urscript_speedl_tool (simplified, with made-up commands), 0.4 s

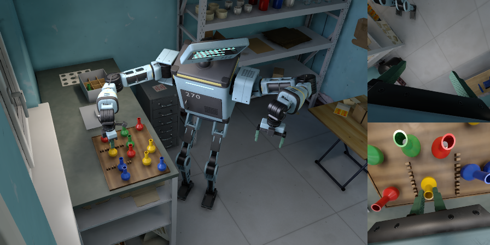R -363 1284 1342, 0 100 0, 47 0 -88, 21. L 461 1114 1212, 0 100 0, 93 0 -38, 110. Base. Camera 1376, 2 64 77, 100 -3 0

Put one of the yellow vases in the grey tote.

right: speedl(in_tool([0.010, -0.036, -0.139, 0.00, 0.00, 0.00]), a=5)
right: rq_move(255)
left: speedl(in_tool([0.000, 0.000, 0.000, 0.00, 0.00, 0.00]), a=5)
left: rq_move(0)
set_base([0.000, 0.000, 0.000])
